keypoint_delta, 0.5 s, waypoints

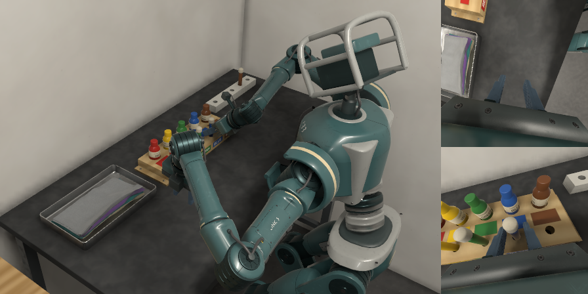R 0 974 1456, -62 65 44, 57 -1 82, 36. L -63 860 975, -4 96 26, 82 18 -54, 38. Base. Camera 1031, 2 58 81, 100 -4 0

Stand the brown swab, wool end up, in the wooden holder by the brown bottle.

R526474485 B500500500
